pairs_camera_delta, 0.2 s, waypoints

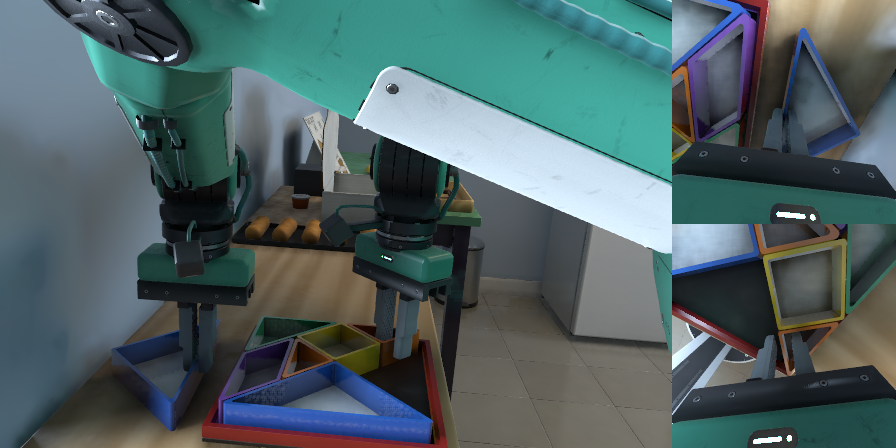R 67 138 668, -7 97 24, -64 -22 73, 20. L -148 145 615, -6 97 25, -100 -6 2, 5. Base. Camera 325, 5 -97 -25

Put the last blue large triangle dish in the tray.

R: position x=+0 y=-8 z=-2 rotation rx=+0.1 ry=+0.0 rz=+0.1 | L: position x=+0 y=-9 z=-2 rotation rx=+0.0 ry=+0.0 rz=+0.1 grip=-5 | base forward=+0 left=+0 turn_left=+0.0
